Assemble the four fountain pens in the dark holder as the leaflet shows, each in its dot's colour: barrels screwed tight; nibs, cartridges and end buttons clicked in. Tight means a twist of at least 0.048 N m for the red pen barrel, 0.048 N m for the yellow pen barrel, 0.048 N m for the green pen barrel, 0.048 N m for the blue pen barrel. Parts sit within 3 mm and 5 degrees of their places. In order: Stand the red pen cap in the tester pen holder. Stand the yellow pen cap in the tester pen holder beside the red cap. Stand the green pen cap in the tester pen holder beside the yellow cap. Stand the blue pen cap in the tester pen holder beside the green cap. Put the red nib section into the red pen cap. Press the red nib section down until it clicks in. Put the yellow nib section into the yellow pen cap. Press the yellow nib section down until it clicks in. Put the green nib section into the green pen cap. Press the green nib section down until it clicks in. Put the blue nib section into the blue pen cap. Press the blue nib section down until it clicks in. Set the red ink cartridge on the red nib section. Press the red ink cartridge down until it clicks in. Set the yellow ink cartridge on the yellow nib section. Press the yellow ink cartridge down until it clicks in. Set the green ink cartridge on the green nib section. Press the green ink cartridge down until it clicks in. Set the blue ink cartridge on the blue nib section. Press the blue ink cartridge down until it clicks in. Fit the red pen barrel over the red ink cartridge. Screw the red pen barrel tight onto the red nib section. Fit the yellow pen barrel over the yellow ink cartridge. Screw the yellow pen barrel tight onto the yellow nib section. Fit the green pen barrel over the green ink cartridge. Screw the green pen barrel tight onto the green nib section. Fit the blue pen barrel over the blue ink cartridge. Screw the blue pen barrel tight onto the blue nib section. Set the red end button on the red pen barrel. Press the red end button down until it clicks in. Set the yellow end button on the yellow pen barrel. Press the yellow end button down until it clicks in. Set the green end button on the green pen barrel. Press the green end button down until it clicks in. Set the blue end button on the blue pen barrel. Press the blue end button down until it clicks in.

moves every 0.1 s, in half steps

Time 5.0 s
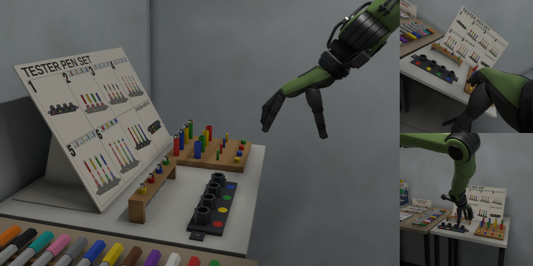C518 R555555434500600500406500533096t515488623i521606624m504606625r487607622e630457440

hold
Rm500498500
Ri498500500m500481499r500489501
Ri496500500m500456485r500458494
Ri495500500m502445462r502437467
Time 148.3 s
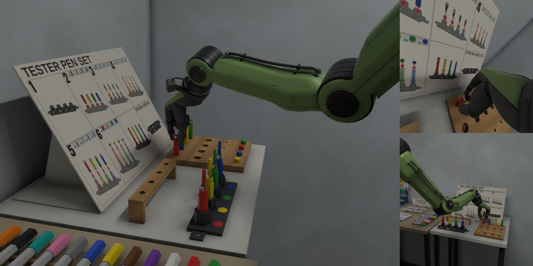C518 R491573466499600502451497587014t515526624i516567626m507543574r490540566e570529409

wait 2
R501498499t500504501i500495500
hold
R499498499t500505500i500495500
Rt500506500i500494500
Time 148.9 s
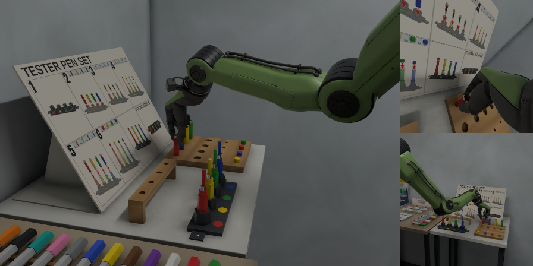C518 R491572466499600502451497587007t515531625i516562626m507543574r490540566e570529409

Rt500506500i500494500
Rt500505500i501494500
Rt500502499i501496499
Rt500506497i501492497m500500498r500500498
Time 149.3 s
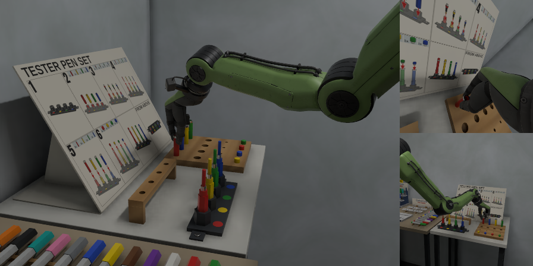C518 R491572465499600502451497587003t515533625i516559626m507543574r490540566e570529409

Rt501508497i501492497m500500497r500500497
Rt501510497i501492497m500500497r500500497
Rm500500497r500500497
Rt501509498m500500497r500500497
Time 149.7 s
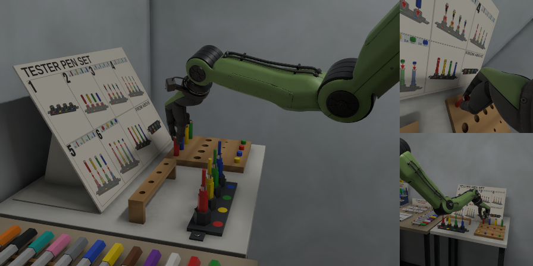C518 R491572465499600502451497587002t515534624i516558625m507543570r490540562e570529409

R501498499i501492498m500500497r500500497
R501488499
R500478500500502500500m500500497r500501498
R499464499500504500500
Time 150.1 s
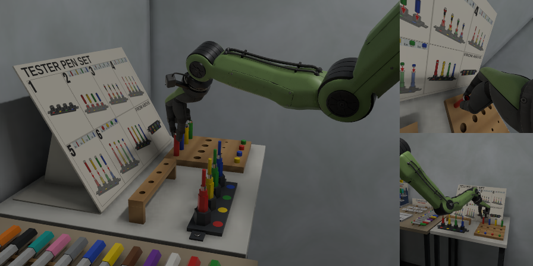C518 R491569465499600502451497587002t515534624i516558626m507544567r490541559e570529409

R500452494500504500500
R504436480500504500500m500501498r500501499
R508426462
R513426438500496500500
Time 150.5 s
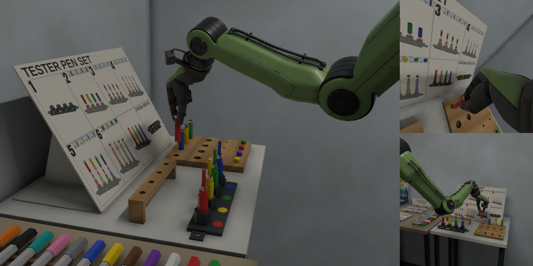C518 R492556460499600503453497588003t515534624i516558626m507545565r490542558e571528410

R518436420500490500500
R522454403499486499500
R522466397499480499500
R522474395499476499500
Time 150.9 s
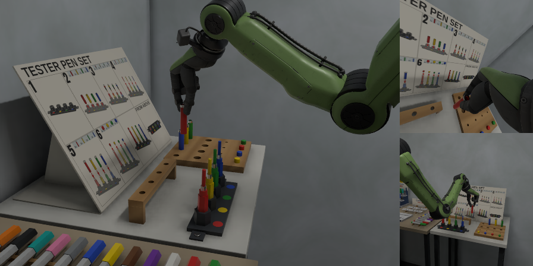C518 R497546441498600503443497582003t515534624i516558626m507545565r490542558e575533405

R523478393499472499500
R522480392499470499500
R522480392499468499500
R521480393499464499500
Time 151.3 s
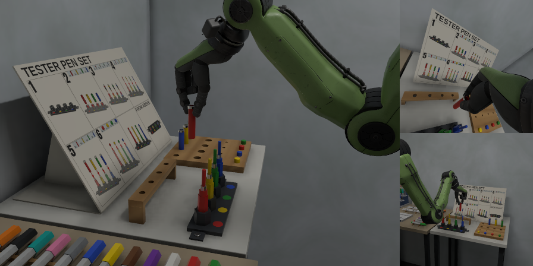C518 R502542420498600503427497569003t515534624i516558626m507545565r490542558e578539396

R521482396499464499500
R520484399499462499500
R519486406500464500500
R516492417500466500500
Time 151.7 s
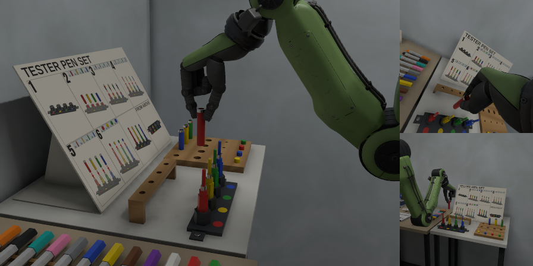C518 R506538401497600502412497548003t515534624i516558626m507545565r490542558e578543382

R514498430499472499500
R509510454499480499500
R504518475499490499500
R502516490500496500500
